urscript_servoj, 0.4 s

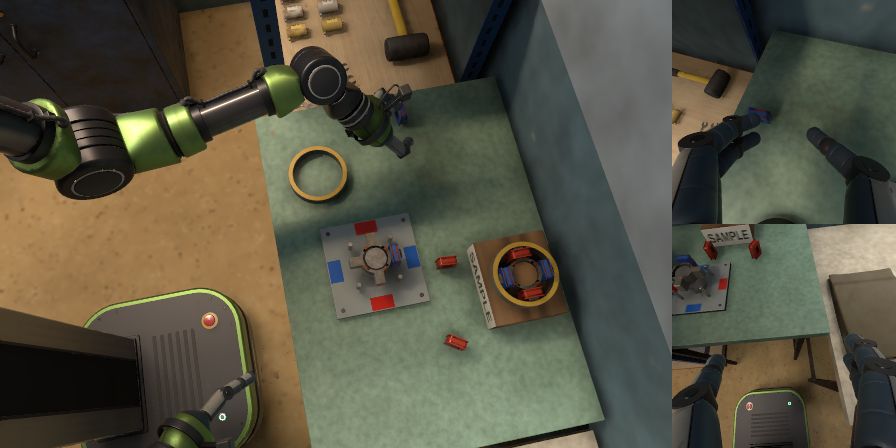R joints 2 -42 130 49 -61 59, 340 -154 129, 64 0 -77, 0 -100 0, 126, tips 0 -75 146, 12 74 147, -12 74 147. L joints 13 13 78 40 -63 66, 674 310 80, 56 23 -79, 24 -96 -11, 50, tips 0 34 145, 12 -33 147, -12 -33 146. Torso joints 772. Base. Camera 468 -118 982, 6 28 -96, 98 -20 0
servoj([0.0320, -0.7371, 2.2718, 0.8548, -1.0578, 1.0263]) # right
rq_move(0) # right
set_thumb([0.000, -0.075, 0.146]) # right
set_index([0.012, 0.074, 0.147]) # right
set_middle([-0.012, 0.074, 0.147]) # right
servoj([0.2314, 0.2209, 1.3690, 0.6914, -1.0958, 1.1462]) # left
rq_move(154) # left
set_thumb([0.000, 0.034, 0.145]) # left
set_index([0.012, -0.033, 0.147]) # left
set_middle([-0.012, -0.033, 0.146]) # left
set_torso([0.772])
set_base([0.000, 0.000, 0.0000])

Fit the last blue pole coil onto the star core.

servoj([0.3102, 0.2647, 1.2653, 0.7457, -1.0079, 1.0918]) # left
set_index([0.012, -0.033, 0.146]) # left
